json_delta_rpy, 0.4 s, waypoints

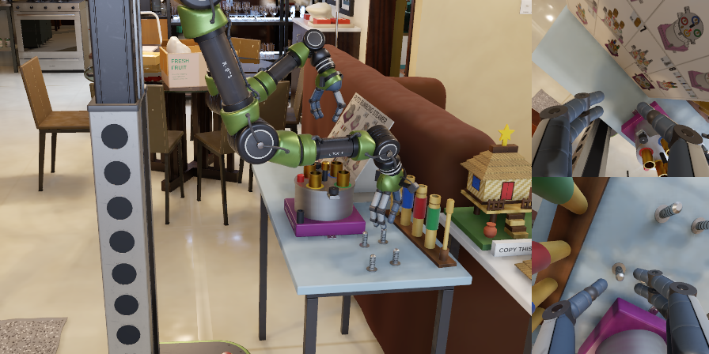R 579 -72 827, -6 -5 -100, -75 -66 8, 36, tips 0 -27 146, 12 26 147, -12 26 147. L 490 359 1010, 0 1 -100, 70 -72 -1, 45, tips 0 32 146, 12 -30 147, -12 -31 147. Base. Camera 103 -1559 1501, 9 94 -34, 100 -9 1

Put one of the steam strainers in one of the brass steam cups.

{"right": {"position": {"x": 0.0, "y": -0.3, "z": -25.3}, "rotation": {"roll": 0.1, "pitch": -0.1, "yaw": 0.1}, "grip": 0.17, "thumb": {"thumb_x": 0.0, "thumb_y": 8.1, "thumb_z": 0.0}, "index": {"index_x": 0.0, "index_y": -7.9, "index_z": 0.0}, "middle": {"middle_x": 0.0, "middle_y": -7.8, "middle_z": 0.0}}, "left": {"position": {"x": 0.0, "y": 0.2, "z": 0.0}, "thumb": {"thumb_x": 0.0, "thumb_y": -0.1, "thumb_z": 0.0}, "index": {"index_x": 0.0, "index_y": 0.5, "index_z": 0.0}, "middle": {"middle_x": 0.0, "middle_y": -0.8, "middle_z": -0.1}}, "base": {"forward": 0.0, "left": -0.1, "turn_left": 0.0}}
